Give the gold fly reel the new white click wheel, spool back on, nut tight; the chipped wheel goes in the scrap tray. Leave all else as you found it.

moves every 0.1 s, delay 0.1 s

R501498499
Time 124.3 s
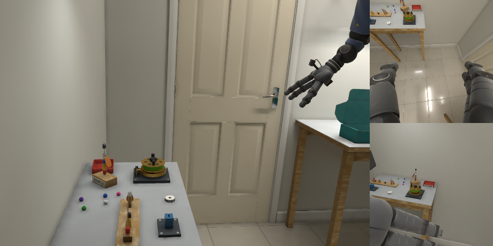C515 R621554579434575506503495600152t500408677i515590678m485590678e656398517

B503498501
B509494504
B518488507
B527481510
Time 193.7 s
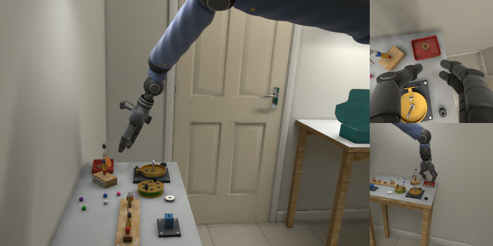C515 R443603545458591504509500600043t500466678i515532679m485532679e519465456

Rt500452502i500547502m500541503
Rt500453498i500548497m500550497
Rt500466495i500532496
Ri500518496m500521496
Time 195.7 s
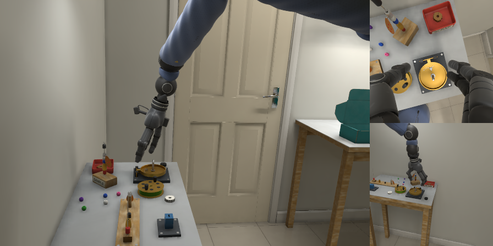C515 R466603527474596505521500598082t500441677i515546676m485546677e523459436

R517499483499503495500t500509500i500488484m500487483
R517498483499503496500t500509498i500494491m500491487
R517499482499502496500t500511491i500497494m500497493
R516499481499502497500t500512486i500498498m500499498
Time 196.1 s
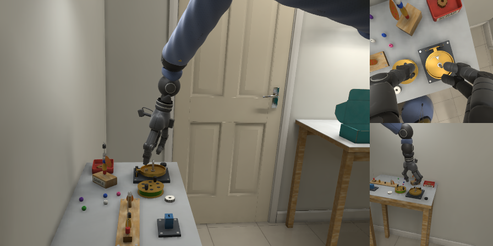C515 R473603519480598505525500597058t500453674i515534662m485533660e525456430

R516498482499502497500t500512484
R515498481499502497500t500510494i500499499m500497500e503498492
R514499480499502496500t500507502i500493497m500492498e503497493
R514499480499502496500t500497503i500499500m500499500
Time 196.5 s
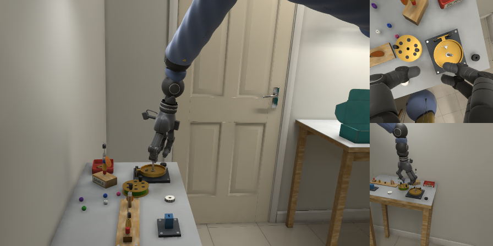C515 R479603511485599504528500596042t500466663i515532660m485531660e528454424

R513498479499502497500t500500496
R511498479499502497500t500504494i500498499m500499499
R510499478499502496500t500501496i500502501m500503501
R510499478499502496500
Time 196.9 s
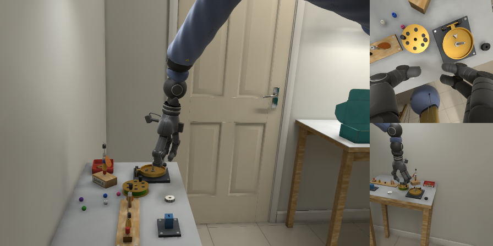C515 R483603503489599503530500595040t500468659i515530659m485530659e530453419

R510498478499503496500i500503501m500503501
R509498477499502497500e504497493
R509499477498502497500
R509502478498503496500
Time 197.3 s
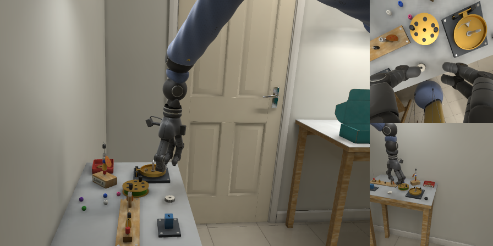C515 R487603492495600501534500594044t500466659i515533660m485532660e533451412

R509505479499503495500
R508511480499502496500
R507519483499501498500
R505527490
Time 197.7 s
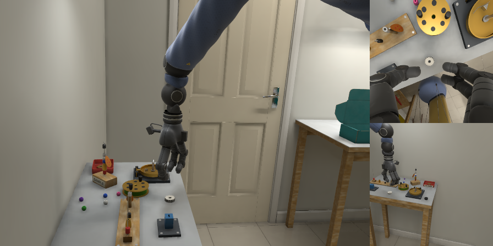C515 R490609483500600500537500593044t500466659i515533660m485533660e534454408

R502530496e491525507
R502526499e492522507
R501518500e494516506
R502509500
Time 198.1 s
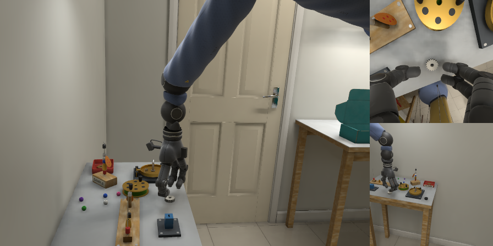C515 R490621482501600500537500593044t500466659i515533660m485533660e532462409

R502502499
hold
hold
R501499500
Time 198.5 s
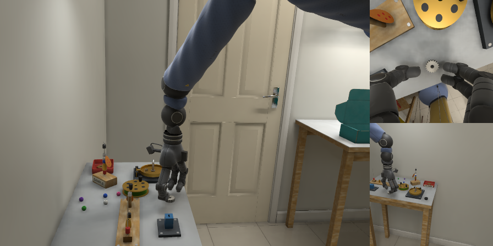C515 R491622482500600500537500593044t500466659i515533660m485533660e532463409

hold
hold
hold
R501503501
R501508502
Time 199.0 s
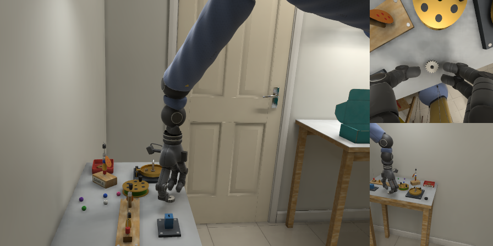C515 R490622482500600500537500593044t500466659i515533660m485533660e531464410

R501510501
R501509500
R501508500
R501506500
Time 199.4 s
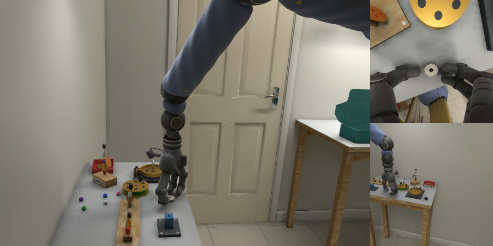C515 R490627483500600500537500593044t500466659i515533660m485533660e530468411

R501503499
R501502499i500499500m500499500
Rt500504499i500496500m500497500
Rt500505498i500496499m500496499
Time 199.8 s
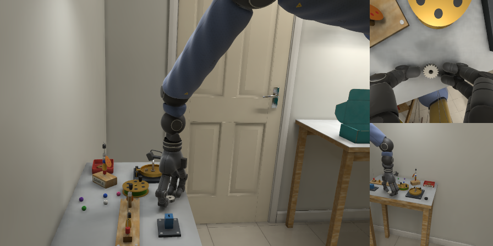C515 R490628483500600500537500593044t500466658i515532659m485532659e530468411

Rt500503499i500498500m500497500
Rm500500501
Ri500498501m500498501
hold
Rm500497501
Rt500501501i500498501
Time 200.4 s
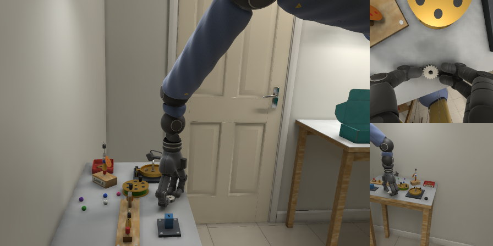C515 R490628483500600500537500593035t500470657i515527659m485527659e530468411

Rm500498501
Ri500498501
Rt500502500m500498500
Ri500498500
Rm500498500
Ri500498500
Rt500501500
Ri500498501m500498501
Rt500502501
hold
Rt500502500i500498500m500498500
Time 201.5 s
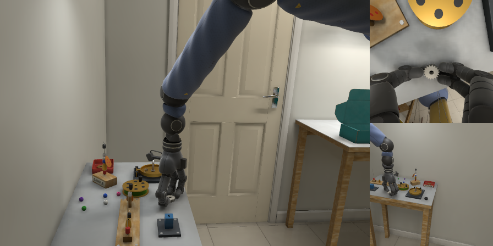C515 R490628483500600500537500593029t500473657i515524659m485524659e530468411

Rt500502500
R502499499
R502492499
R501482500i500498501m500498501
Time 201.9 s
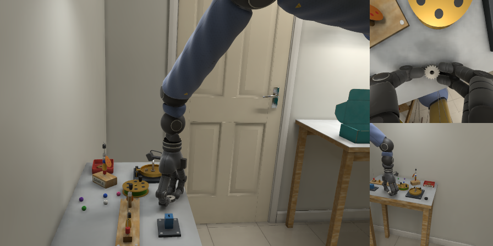C515 R490628483500600500537500593026t500474658i515523659m485523659e531468410

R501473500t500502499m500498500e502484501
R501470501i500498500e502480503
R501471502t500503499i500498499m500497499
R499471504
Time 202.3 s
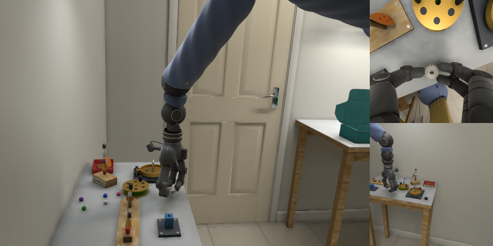C515 R490617484500600500537500593025t500475657i515522660m485522659e533459410

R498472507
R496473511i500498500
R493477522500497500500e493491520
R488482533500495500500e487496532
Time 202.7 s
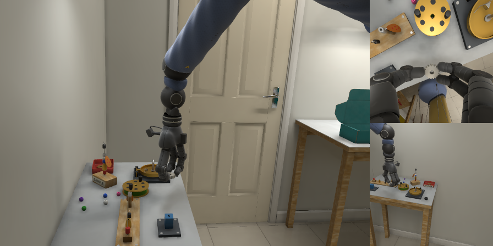C515 R488606488500600500537500593024t500475658i515522660m485522659e533452413

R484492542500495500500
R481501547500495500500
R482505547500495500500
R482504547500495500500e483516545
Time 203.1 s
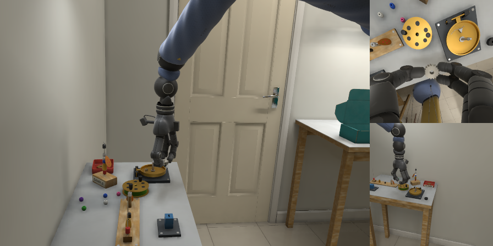C515 R481604507501600500529500596024t500475658i515522660m485522659e526456430

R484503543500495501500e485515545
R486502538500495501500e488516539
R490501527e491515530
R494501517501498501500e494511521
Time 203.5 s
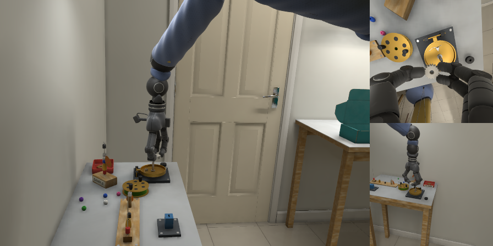C515 R474606525501600499522500598024t500475658i515522660m485522659e521461445

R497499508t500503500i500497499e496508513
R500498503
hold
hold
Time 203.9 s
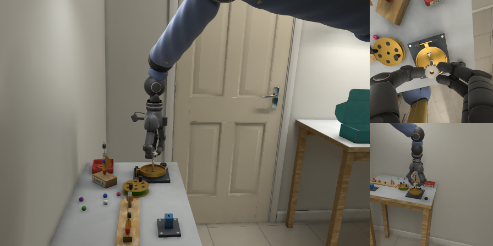C515 R473607529500600500521500598024t500475659i515521660m485522659e521461447

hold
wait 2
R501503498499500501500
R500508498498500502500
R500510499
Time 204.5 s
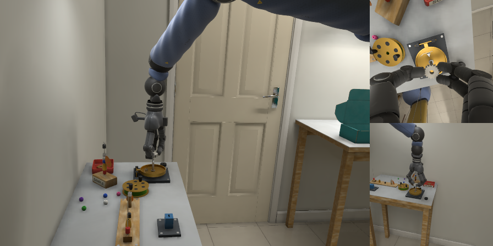C515 R473608529500600500521500598024t500475659i515521660m485522659e521462447

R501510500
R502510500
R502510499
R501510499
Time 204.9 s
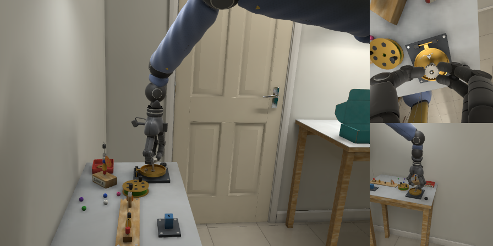C515 R472614529499600498521502598024t500475659i515521660m485522659e520466449

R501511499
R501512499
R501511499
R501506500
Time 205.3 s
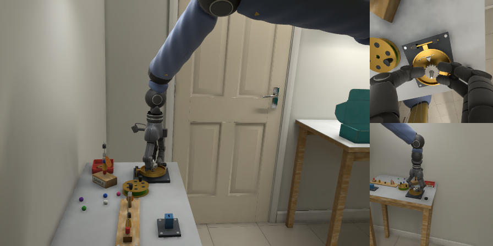C515 R472619528499600498521502598024t500475659i515521660m485522659e519471450

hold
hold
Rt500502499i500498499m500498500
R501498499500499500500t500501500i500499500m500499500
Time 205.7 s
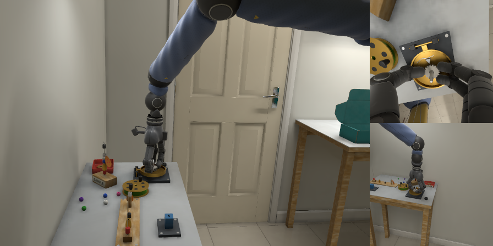C515 R472621529499600498521502598024t500475659i515521660m485521659e519471450

Rt500499500i500501500m500501500
R501497499500501500500t500498500i500502500m500502500
R502489500t500496500i500504500m500504500e500494506
R502480500t500495500i500505500m500505500
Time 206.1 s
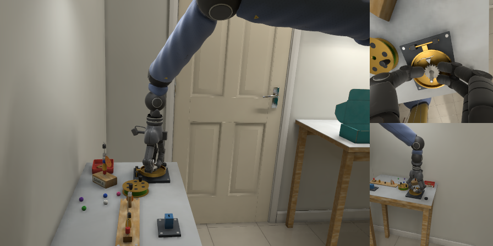C515 R472619529499600498521502598028t500473659i515523660m485523660e519470450

R502473499t500490501i500513502m500512502
R501471499t500488509i500520515m500519515
R501471499t500480517i500520516m500519516
R501471499t500474515i500525513m500524513
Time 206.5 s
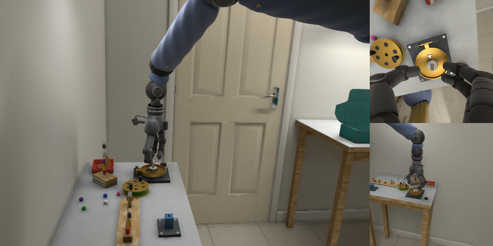C515 R472608528498600499521502598061t500459668i515543672m485542672e521462448

R500474496500501500500t500478509i500518505m500517505e502485504
R499478493500503500500i500514502m500515502
R499485491500508500500m500508501
R499492490500513499500
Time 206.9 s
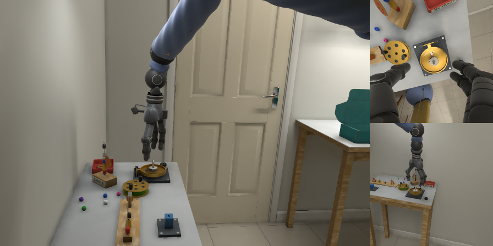C515 R472599526498600499527502596102t500437677i515561678m485561678e522454445

R497497489500516499500t500499499
R496499488500518499500
R497500486500518499500
R497501485500518500500
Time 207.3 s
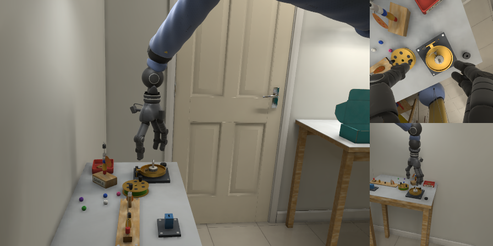C515 R470599522499600499548501588104t500436676i515562678m485562678e523452445

R496501484501518500500e500497503
R496501485501518499500
R496501485500518499500
R497502485500518500500
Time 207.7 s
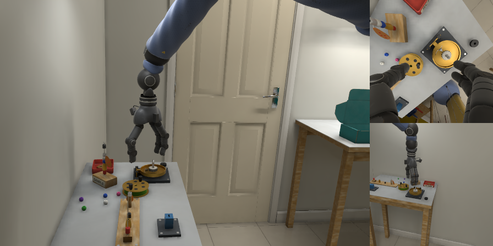C515 R467600515500600499573500568104t500436676i515562678m485562678e524448444

R497502485500518500500
R497501484500518500500e499505498
R496500485500518500500e499510493
R496501485500518500500e499509494
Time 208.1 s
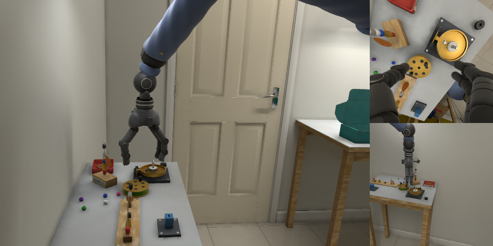C515 R465602508500600499589500546104t500436676i515562678m485562678e525448441

R496502485500518500500e498511495
R496502485500518500500e498513492
R497502485500518500500e498516490
R497502486500518500500e498516492
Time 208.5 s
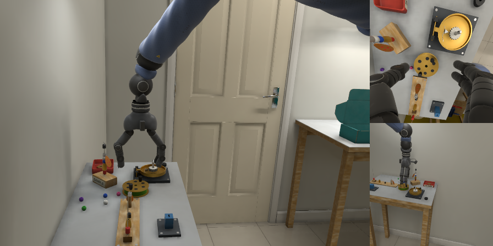C515 R462603502500600500598500519104t500436676i515562678m485562678e525451435

R497503488500517500500e498512497
R498505491500516500500e497515498
R498510491500511500500e497521494
R499515491500506501500e496522497
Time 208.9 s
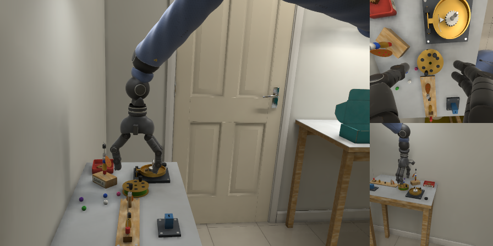C515 R461606498501600500600499498104t500436676i515562678m485562678e525454433

R500516494
R501513498
R501508499
hold
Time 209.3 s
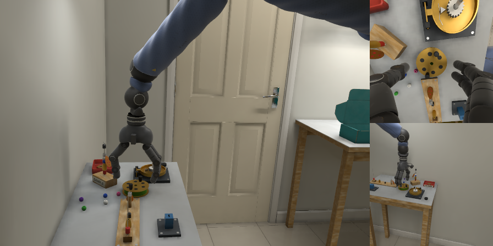C515 R460613496500600500600500494104t500436676i515562678m485562678e524461431

R501499499
hold
hold
R502498500
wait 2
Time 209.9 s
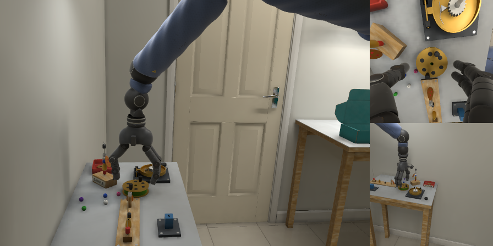C515 R460613496500600500600500495104t500436676i515562678m485562678e524461431

R502505500
R502512501
R502514501e495520506
R501512500e496523502
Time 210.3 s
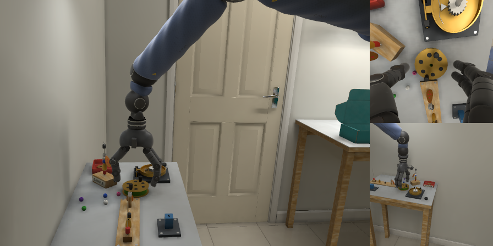C515 R460617496500600500600500495104t500436676i515562678m485562678e523465431

R502512499e497523500
R502510499500500500500e497523501
R502505500
hold
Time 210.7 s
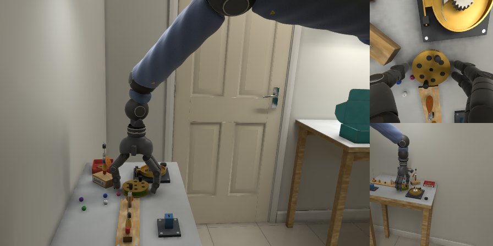C515 R461623496500600500600500495104t500436676i515562678m485562678e523472429

hold
R501499499t500506500i500495500m500495500
R501500499i500494500
Rm500495500
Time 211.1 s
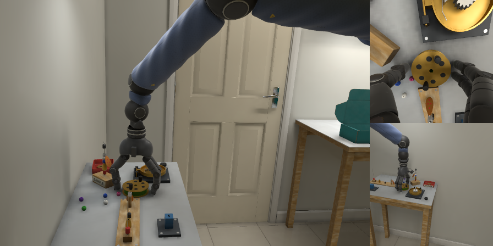C515 R461623496500600500600500495098t500440676i515560678m485560678e523472430

Ri500494500m500494500
Rt500501500i500494500
Rt500502500m500494500
Rt500503500i500494500m500494500
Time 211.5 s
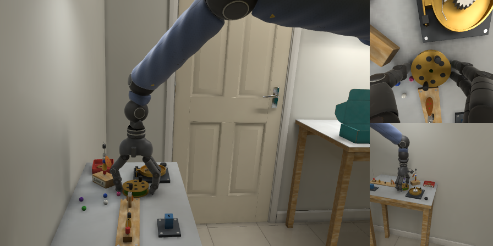C515 R461623496501600500600499495091t500442676i515555677m485555678e523472430

Rt500503500i500494500
Rt500504500m500495500
Rt500505500i500495500m500495500
Rt500505501i500495500m500495501
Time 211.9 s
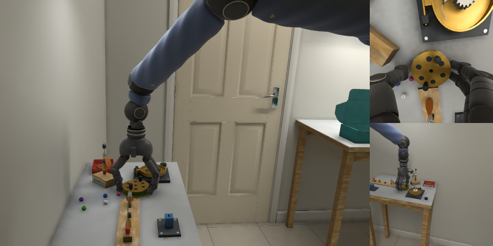C515 R461623496501600500600499495082t500446676i515551677m485551678e523472430

Rt500505500i500495499m500495499
Rt500500501i500495497m500495498
Ri500497500
Rt500504500i500496501m500499501
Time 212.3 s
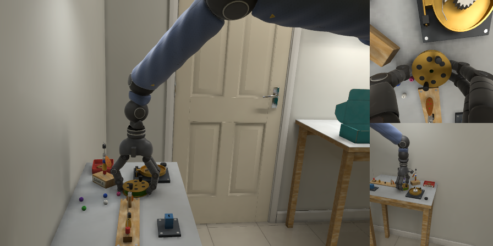C515 R461623496500600500600500495077t500447677i515547676m485547676e523472430

R501498500t500511499i500493501m500496502
R501489500t500515498i500490499m500493501
R502479500t500513498m500491500
R502472499t500513498i500488496m500489499
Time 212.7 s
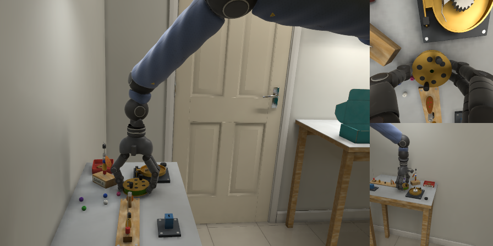C515 R460621497500600500600500495074t500450677i515546677m485548678e523471429

R502470499
R502470501i500489497
R502471503
R503472505
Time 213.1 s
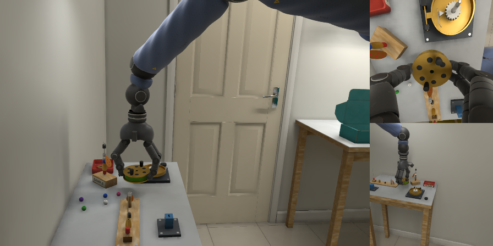C515 R461607497500600500600500495073t500451676i515546675m485548678e525462427

R504472508
R508477519
R512484530e495494522
R515494540e492501528
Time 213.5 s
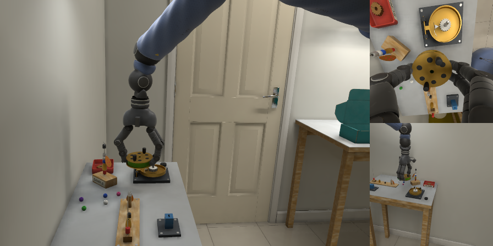C515 R464598505500600500600500495073t500451676i515546675m485548678e525455431

R517503545e489510533
R517508543e489513533
R515507538
R511503527
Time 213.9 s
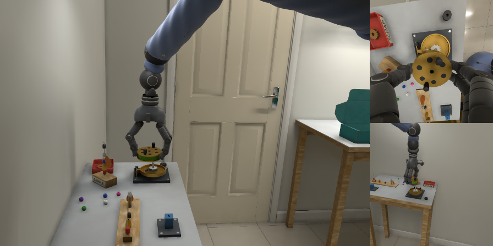C515 R471601524500600499600500495073t500451676i515546675m485548678e522458442

R508500516
R505499508
hold
R502499500
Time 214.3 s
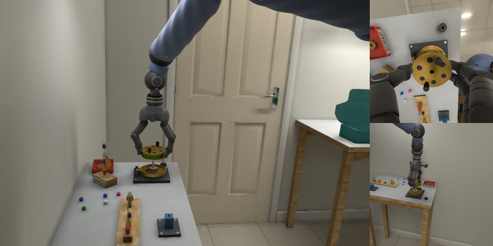C515 R473602529500600499600500495073t500451676i515546675m485548678e521459446

hold
hold
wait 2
R501501500498500500500
R500505501496500500500
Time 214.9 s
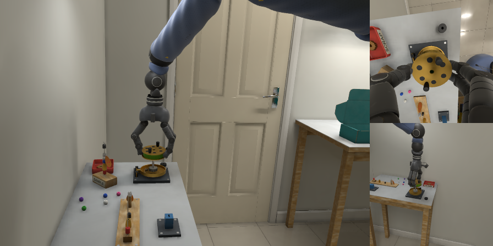C515 R473602529500600499600500495073t500451676i515546675m485548678e521460447

R500508501496500500500
R501509501
R502508500499500501500
R502508499
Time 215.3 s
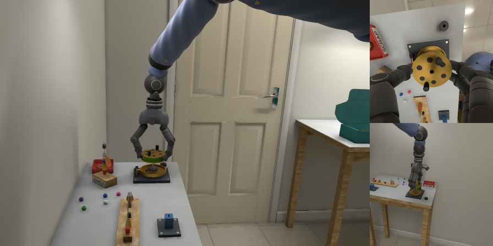C515 R472606529501600495600499495073t500451676i515546675m485548678e520462451

R501509499
R501510499
R501511500
R502510500
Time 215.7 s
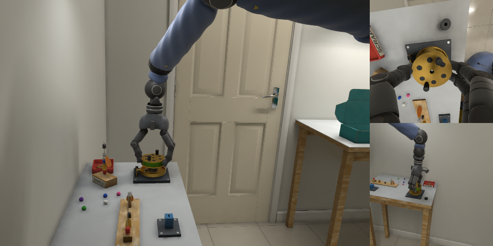C515 R472611529500600494600500495073t500451676i515546675m485548678e519465452

R502504500
hold
hold
R501498499t500506500i500495500m500495500
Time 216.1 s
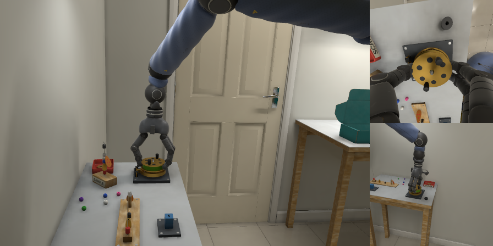C515 R472614529500600494600500495073t500451676i515546675m485548678e519467452

Rt500501500i500500501m500500501
Rt500499500i500502502m500502500
Rt500497500i500503502m500503500
Rt500496500i500503501m500503499
Rt500493500i500508501m500507500
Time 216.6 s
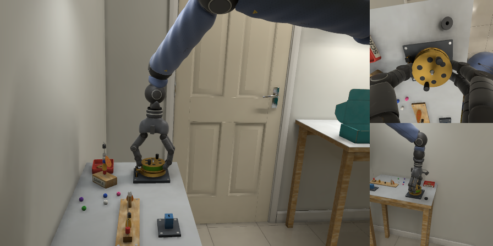C515 R472614529500600494600500495079t500448676i515549677m485550678e519467452

Rt500489500i500513501m500511500
Rt500491500i500510500m500509500
Rt500495500
hold
